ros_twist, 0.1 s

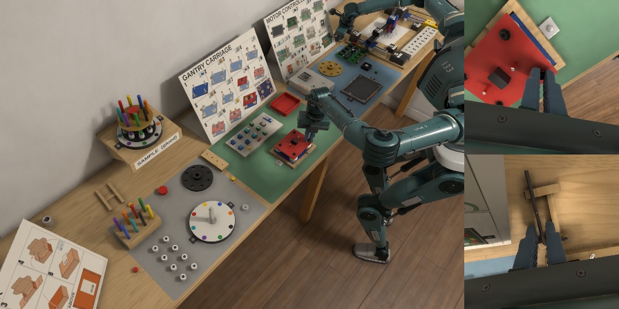R 479 -553 868, 13 -37 -92, -21 -92 34, 12. L 482 215 913, 1 1 -100, -97 -23 -1, 7. Base. Camera 457 1159 1946, 21 -59 -78, -94 -33 0

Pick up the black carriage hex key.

right_twist: {linear: {x: 0.000, y: 0.000, z: 0.000}, angular: {x: 0.00, y: 0.00, z: 0.00}}
right_gripper: {position: 0.000}
left_twist: {linear: {x: 0.000, y: 0.000, z: 0.010}, angular: {x: 0.02, y: 0.08, z: -2.15}}
left_gripper: {position: 0.000}
cmd_vel: {linear: {x: 0.000, y: 0.000}, angular: {z: 0.00}}
